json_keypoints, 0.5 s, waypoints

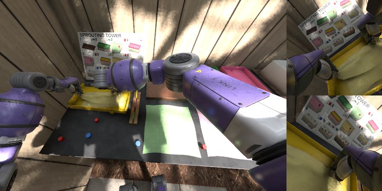R 589 65 27, 0 0 -100, 95 -31 0, 2, tips 15 30 124, 21 45 124, 5 47 125, -12 47 122. L 593 267 62, 4 -1 -100, -95 31 -4, 0, tips 13 -41 125, 21 -53 126, 4 -48 124, -13 -48 121. Base. Camera 168 -16 482, 61 -13 -78, -21 -98 0
{"right": {"points": [589.5, 64.3, 146.9, 578.9, 67.9, 26.9, 599.4, 61.3, 26.8], "thumb": [14.9, 29.9, 124.0], "index": [20.5, 45.4, 123.9], "middle": [4.7, 47.5, 125.0], "ring": [-12.2, 46.6, 122.0]}, "left": {"points": [587.8, 268.1, 182.3, 583.4, 270.2, 62.0, 602.4, 263.9, 62.8], "thumb": [13.4, -40.9, 124.8], "index": [20.8, -52.7, 126.3], "middle": [4.1, -48.2, 124.4], "ring": [-13.0, -47.6, 121.2]}, "base": [0.0, 0.0, 0.000]}

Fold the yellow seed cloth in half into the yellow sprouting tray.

{"right": {"points": [589.5, 64.4, 145.7, 579.6, 67.8, 25.7, 598.7, 61.5, 25.7], "thumb": [16.3, 39.5, 122.0], "index": [20.0, 40.5, 122.2], "middle": [4.7, 45.2, 123.9], "ring": [-12.2, 46.5, 122.0]}, "left": {"points": [598.6, 260.0, 199.9, 593.1, 262.3, 79.6, 612.1, 256.0, 80.3], "thumb": [15.9, -53.8, 120.4], "index": [20.0, -43.2, 123.2], "middle": [4.3, -48.1, 124.1], "ring": [-13.0, -48.3, 121.6]}}
